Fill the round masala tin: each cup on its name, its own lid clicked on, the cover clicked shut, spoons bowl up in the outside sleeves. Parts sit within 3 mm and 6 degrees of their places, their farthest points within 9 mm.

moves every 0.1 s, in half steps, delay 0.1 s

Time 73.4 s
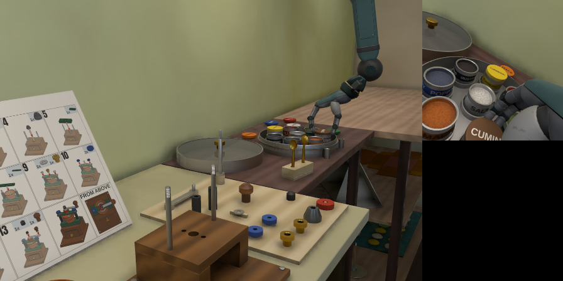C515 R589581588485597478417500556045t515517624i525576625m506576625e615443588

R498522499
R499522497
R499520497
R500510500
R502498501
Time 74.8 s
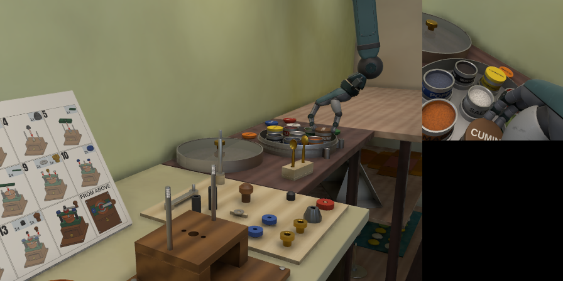C515 R589580588486597478417500556045t515516624i524576625m506576625e616442587

R500514500t500499500i500501500m500501500
Rt500497500i500503500m500503500
R500504500t500495499i500505500m500505500
Rt500492499i500510500m500510500
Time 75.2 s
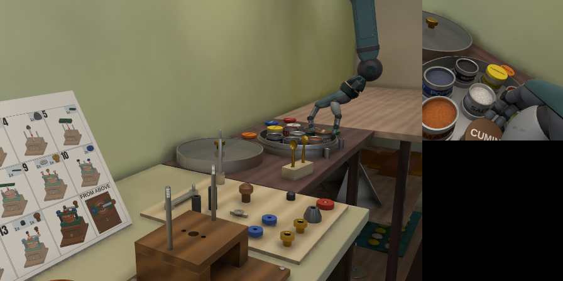C515 R589581588486597478417500556050t515513624i524578625m506578625e615443588

R501500503500500500500t500494500i500507500m500507500
R505488509500502500500t500498500i500503500m501503500
R512476521502504501500t500501501
R525476550504508497500
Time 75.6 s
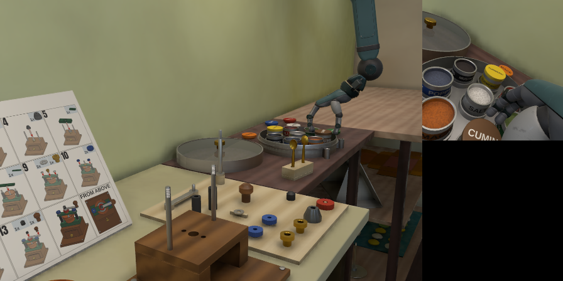C515 R589580589485597479418500557063t515507624i524585625m506585625e616443588

R536484576507512495500
R545496595512508490500t500501500
R547506603518504486500
R550514607519500485500
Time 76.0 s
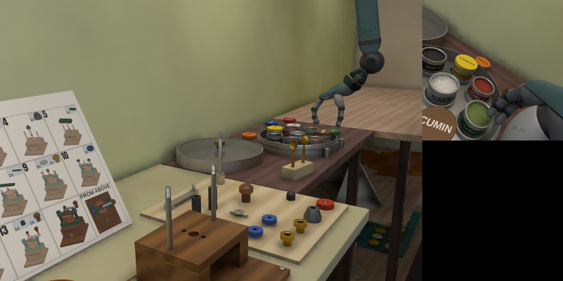C515 R595577602488598485421500562061t515508625i524585625m507585625e621438598

R550518607519500485500
R549524604516502486500
R546530594512506490500
R534532568507508495500
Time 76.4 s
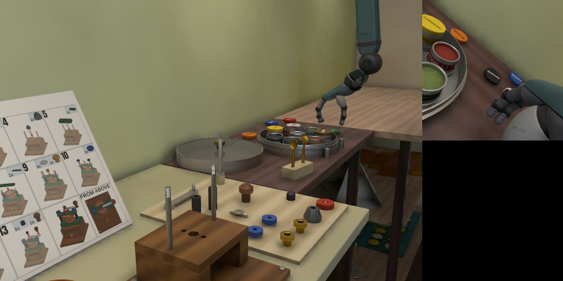C515 R606582626499600498422500563061t515509624i524585625m507585625e628440612

R522528542504508497500
R510518520
hold
hold
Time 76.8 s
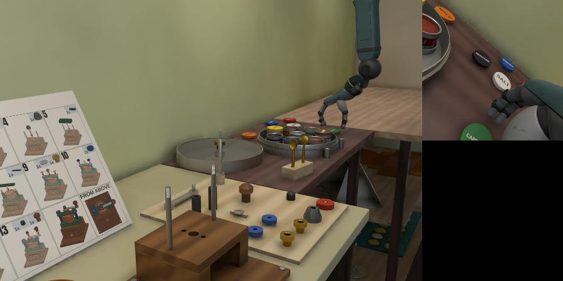C515 R609587634500600500425500566061t515509624i524585625m507585625e631446620

hold
R502510501
R503522499
R503526499
R500520500
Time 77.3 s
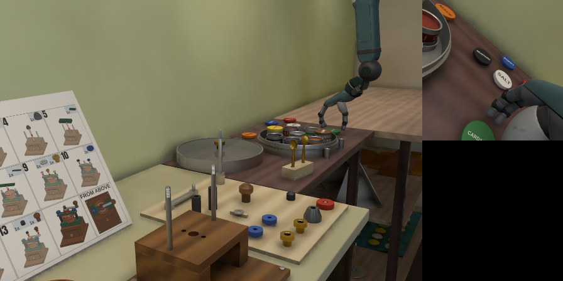C515 R610589634500600500425500566061t515509624i524585625m507585625e631448620

R500510500
hold
hold
R500502500t500505500i500495500m500495500
hold
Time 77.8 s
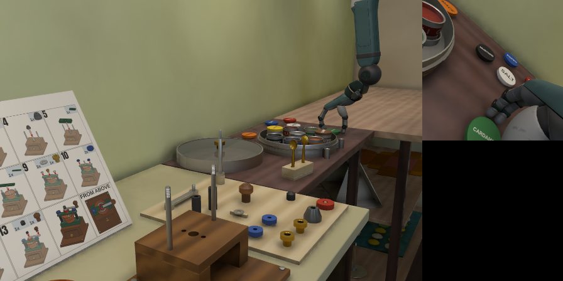C515 R610591634500600500425500566061t515509624i524585625m507585625e630451621

R500502500i500495500m500495500
Rt500504500i500495500m500495500
Rt500504500i500495500m500495500
Rt500504500i500495500m500495500
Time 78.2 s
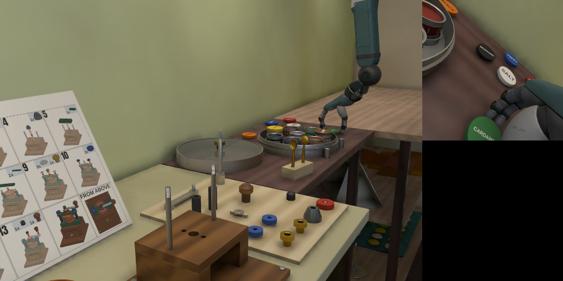C515 R610592634500600500425500566051t515514624i524579625m507579625e630451621

Ri499499500m500499500
R498498499t501514498i499495499m500496499
R495488496500498500500t502523496i499491499m499492498
R488476488500496500500t502524495i499489498m499490497
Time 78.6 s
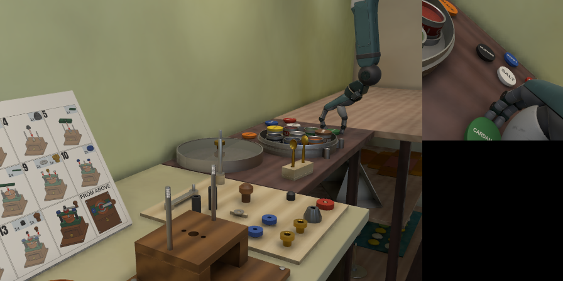C515 R610592634500600500425500566048t515515625i524577625m507577625e630451621

R472462471500490500500t502524495i499486498m500487497
R457454452500484500500
R443450439500478500500
R436452431500476500500t502524495
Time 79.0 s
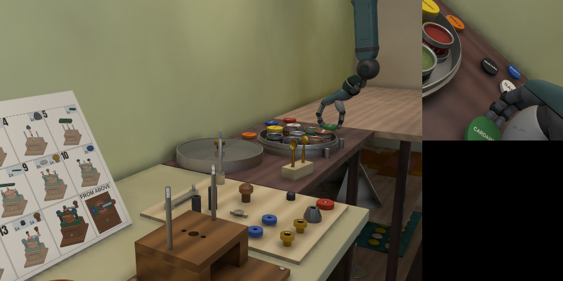C515 R605585628500600500420500561045t515516624i524577625m507577625e629444615

R431458426500474500500
R430464426500474500500
R434476430500476500500
R445490440500482500500
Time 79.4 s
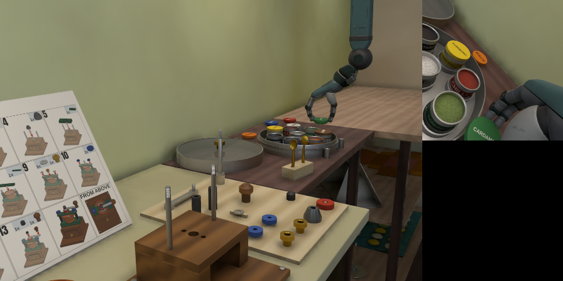C515 R592576614500600500411500545045t515516624i525577625m507577625e625435601

R461508457499488502500
R477518473499494502500
R490516488
R497506496500498500500
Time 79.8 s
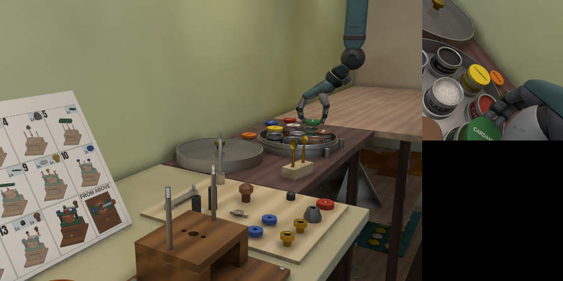C515 R584576605500600500407500537045t515516624i525577625m507576625e621436595

hold
R500500500500500500500
R500502500t502529493i498485497m499485496
R499508502t504540487i497479495m499480493
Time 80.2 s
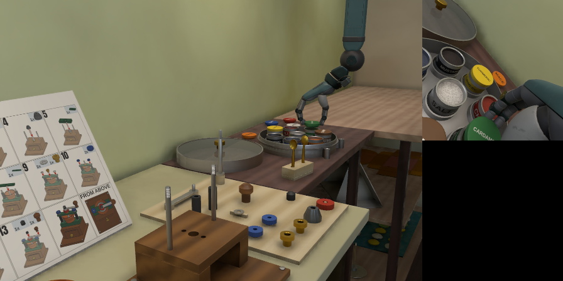C515 R583577604500600500407500536045t515516624i525577625m507576625e620437594

R498514504t504541486i497478495
R499518502t504542485i497477494m499479492
R500516500
R500518500
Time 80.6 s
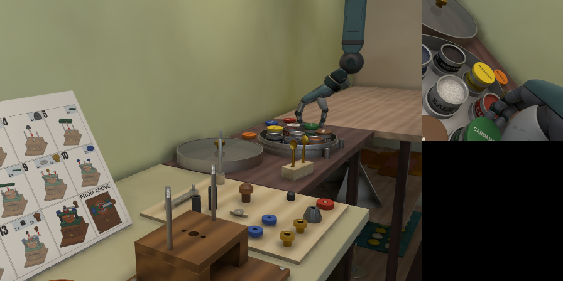C515 R583579605500600500407500536045t515517624i524576625m506576625e619440595

R500520500
R502522501
R502524501
hold
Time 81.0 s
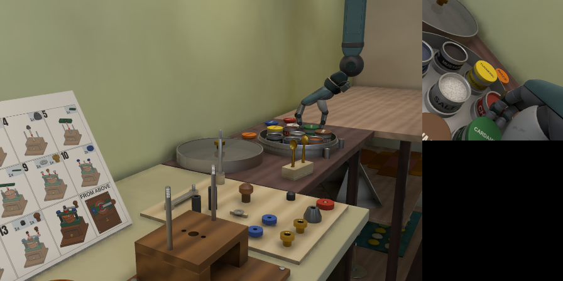C515 R583582605499600500407499536044t515516624i524576625m505575624e619442595

hold
R502510501
R502498501
R502492501
R502486501
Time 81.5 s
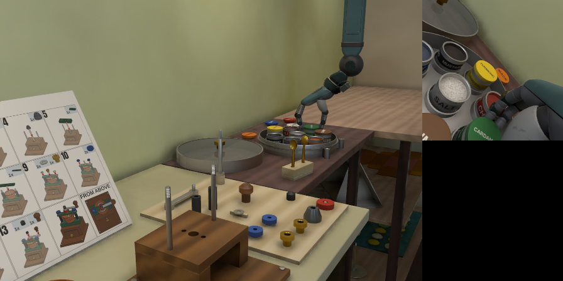C515 R583581605500600500407500536044t515516624i524575625m505575624e619441595

hold
hold
R500498500
hold
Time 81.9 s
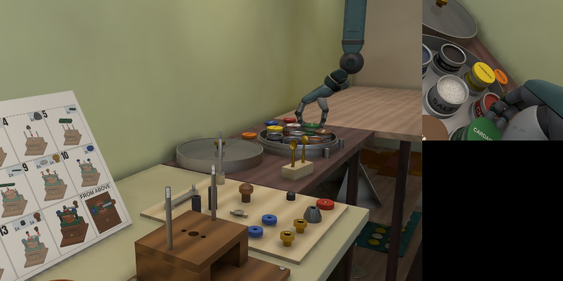C515 R583580605500600500407500536044t515516624i524575625m505575624e620439595

R500500500t503533491i498484497m500485496
R502506501t501512498i499494499m500495499
R500512500t500499500i500501500m500501500
R499510502t500497500i500503500m500503500
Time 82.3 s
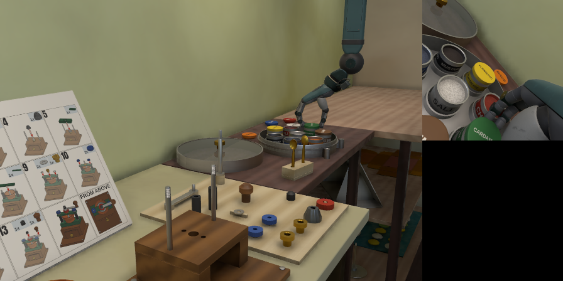C515 R583580605500600500407500536045t515516624i524576625m505575625e619440595

Rt500495500i500505500m500505500
Rt500492500i500510500m500510500
R502498501t500494500i500506500m501506500
R500488509500502500500t500498500i500503500
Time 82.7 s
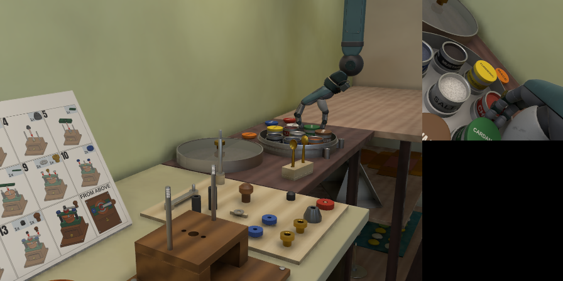C515 R583581605500600500407500536053t515511624i524580625m505579625e619441595

R500478522500506500500t500501500
R498476550500512500500t500502500
R498482577500516500500
R496490598500520500500
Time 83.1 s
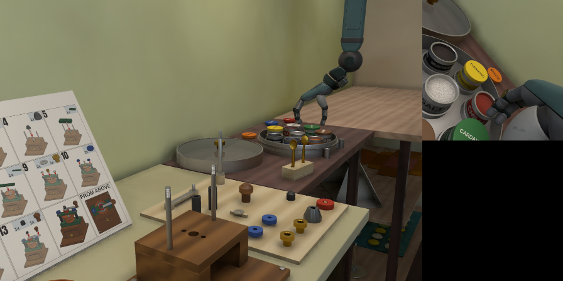C515 R583578610500600500408500540062t515508624i524585625m506584625e621438597

R497496610500522500500
R498502613500522500500
R498506613500520500500
R498510613500518500500
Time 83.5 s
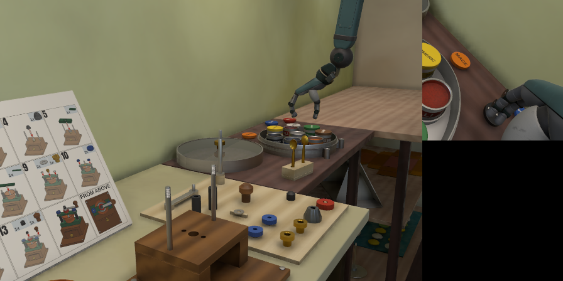C515 R582576628500600500414500551061t515509624i524585625m506584625e626439607

R500510614500518500500
R500510614500518500500
R500510614502516501500
R500514614502514501500
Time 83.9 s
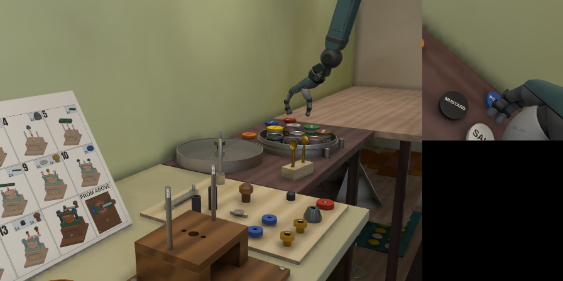C515 R580579653500600499423501564061t515509624i524585625m506584625e630444617

R499516611502514501500
R498520604500514500500
R499522593500512500500
R501524567
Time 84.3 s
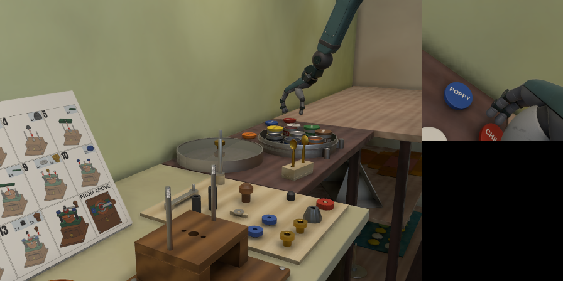C515 R579582675500600499430501571061t515509624i524585625m506584625e634454626

R500524540502504501500
R501516516
hold
hold
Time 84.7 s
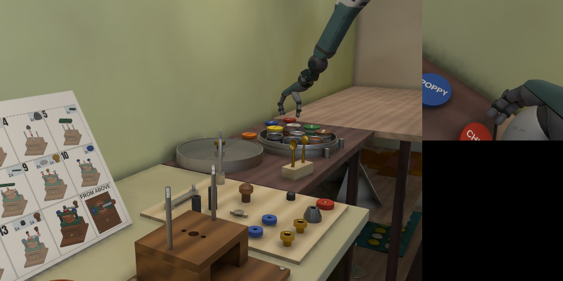C515 R579587685500600499433501574061t515509624i524585625m506584625e635462629

hold
R500512500
R500522500
R500526500
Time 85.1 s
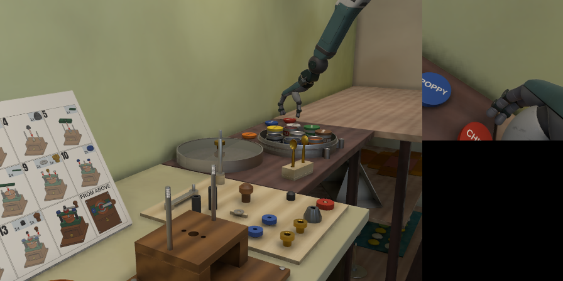C515 R579587685500600500433500574061t515509624i524585625m506584625e635462629

R499520502
R500512500
hold
hold
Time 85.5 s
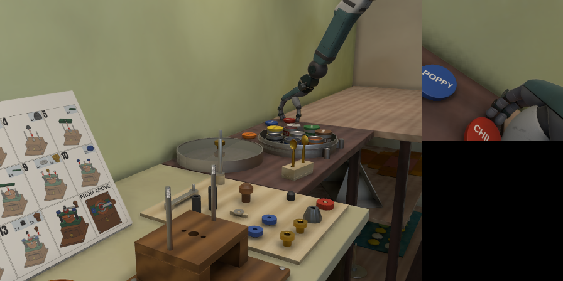C515 R579592685500600500433500574061t515509624i524585625m506584625e635466630

R500502500t500505500i500495500m500495500
hold
Rt500505500i500495500
Rt500504500i500495500m500496500
Rt500504500i500495500m500496500
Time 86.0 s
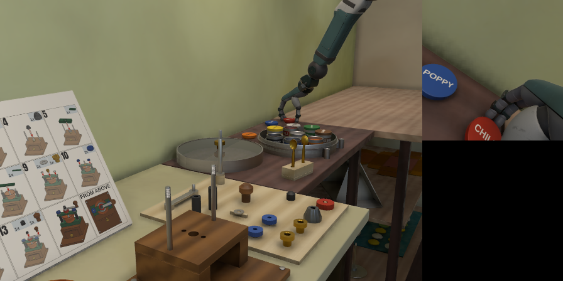C515 R579592685500600500433500574052t515513624i524580625m506580625e635467630

Rt500499500i500499500m500496500
Rt501500500m500501500
R501498498t501509499i500496499m500497499
R499488488500498500500t501520498i499491499m500494499
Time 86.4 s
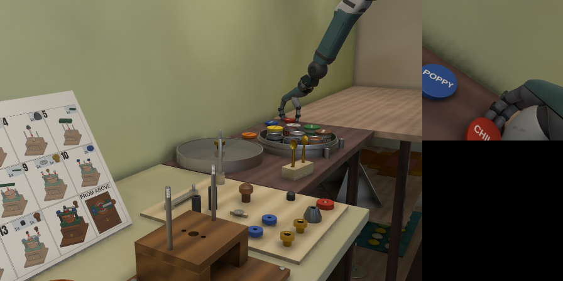C515 R579592685500600500433500574050t515513624i524578625m506577625e635467630

R495476473500496500500t501525495i499488498m500489497
R490468444500492500500
R483466416500488500500t501523495i499486498m500487497
R479466396500484500500
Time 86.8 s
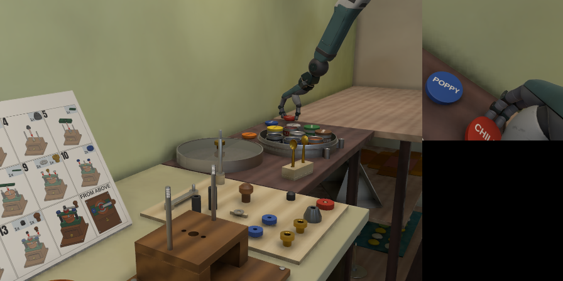C515 R578588680500600500431500572046t515517624i524578625m506577625e633461627

R478470389500482500500
R478474385500480500500i498487498
R477478384498480499500
R476478381498480499500
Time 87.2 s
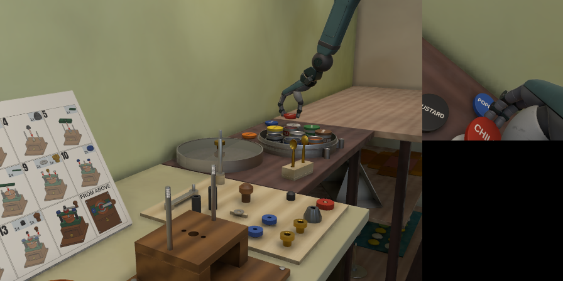C515 R575582658500600501422499563046t515516624i525577625m506577625e629450618

R476478381498480499500
R476480381498478499500
R476482381500478500500
R477488384500476500500
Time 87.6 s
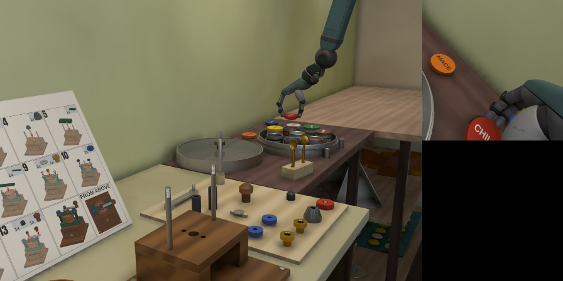C515 R571577634500600500414500551046t515516624i524577625m506577625e624442607

R478496394500478500500
R483506421498484499500
R489514450498490499500
R494512475
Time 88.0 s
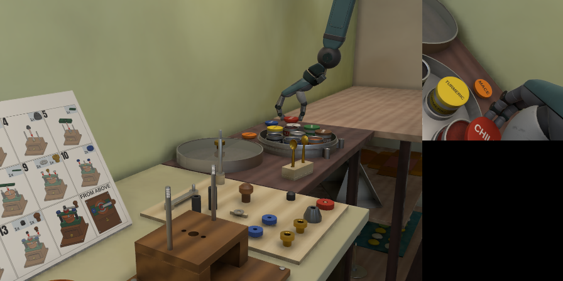C515 R567576614500600501407500537046t515516624i524577625m506577625e620439596

R496504489
hold
hold
R500508500t502528493i498485497m500486496
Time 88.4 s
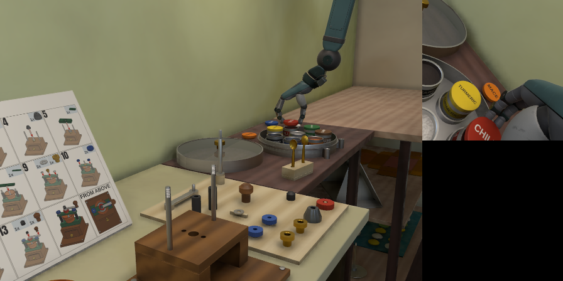C515 R566577611500600500406500535046t515516624i524577625m506577625e619441595

R500516500t504539487i498479495m499481494
R500518500t504541487i498478495m499480494
R500516500t504541486i497477494m499479493
R500518500
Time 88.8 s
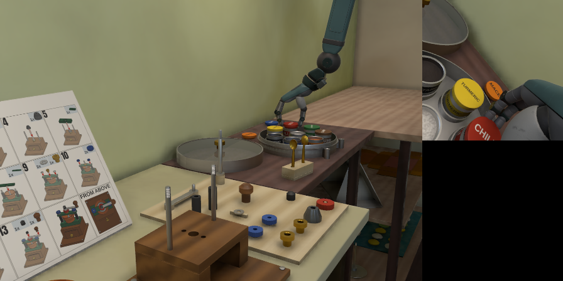C515 R566580610500600500406500535045t515517624i525577625m506576625e618443595

R500520500
R500522500
R502524501
R502524501
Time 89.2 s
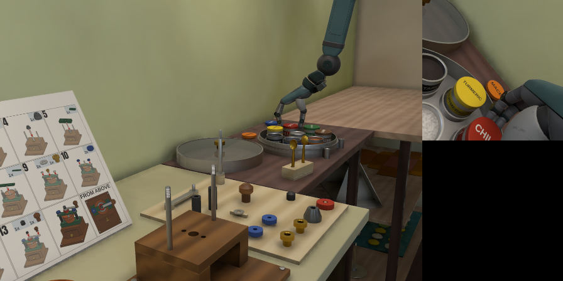C515 R566581610500600500406500535045t515516624i524576625m505575624e617445595

R503520499
R503510499
R502498501
R502492501
